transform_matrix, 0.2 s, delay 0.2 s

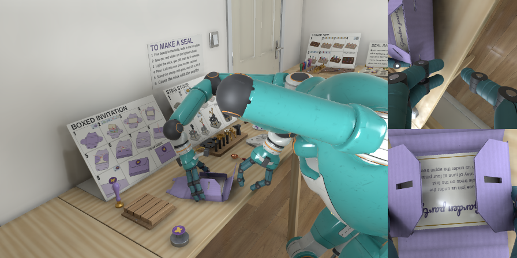R 461 -116 14, -40 13 -91, 28 96 2, 126, tips 0 -84 140, 12 77 144, -12 79 142. L 320 -31 60, 45 -14 -88, -85 25 -47, 22, tips 0 20 145, 12 -19 147, -12 -19 146. Base. Camera 503 808 607, -2 -93 -37, -100 5 -7
right matrix: -0.873 0.284 -0.396 0.461 0.252 0.959 0.133 -0.116 0.418 0.016 -0.908 0.014; gripper: 0.126; thumb: 0.000 -0.084 0.140; index: 0.012 0.077 0.144; middle: -0.012 0.079 0.142
left matrix: -0.285 -0.845 0.452 0.320 -0.958 0.251 -0.136 -0.031 0.002 -0.472 -0.881 0.060; gripper: 0.022; thumb: 0.000 0.020 0.145; index: 0.012 -0.019 0.147; middle: -0.012 -0.019 0.146
base: 0.000 0.000 0.000

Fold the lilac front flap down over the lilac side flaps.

right matrix: -0.873 0.284 -0.397 0.461 0.252 0.959 0.132 -0.116 0.418 0.015 -0.908 0.014; thumb: 0.000 -0.075 0.144; index: 0.012 0.062 0.149; middle: -0.012 0.072 0.145
left matrix: -0.277 -0.838 0.471 0.328 -0.961 0.243 -0.132 -0.038 -0.003 -0.489 -0.872 0.053; middle: -0.012 -0.018 0.146
